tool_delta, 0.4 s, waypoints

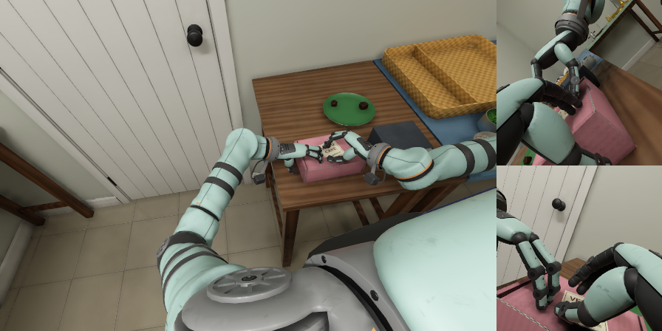R 172 527 427, -60 75 27, -21 -48 85, 22, tips 16 20 105, 18 55 106, 3 55 105. L 111 560 407, 44 90 7, -89 45 -13, 66, tips 12 0 104, 17 -79 105, 3 -79 105. Base. Camera 614, -8 80 60, 100 9 0

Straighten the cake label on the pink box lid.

R498499507517516496496t494504499i500500499m500500500 L500503505497501500485t500500500i500501500m500510501 B500500500
